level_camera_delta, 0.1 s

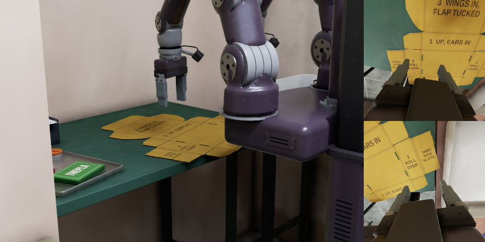R 222 301 1641, -3 100 -2, 63 3 78, 79. L -33 317 1444, 2 100 3, 61 -3 79, 76. Base. Camera 443, 0 26 97, 100 1 0

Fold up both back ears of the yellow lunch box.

R449516517500493503499 L477515488501493499497 B500500500
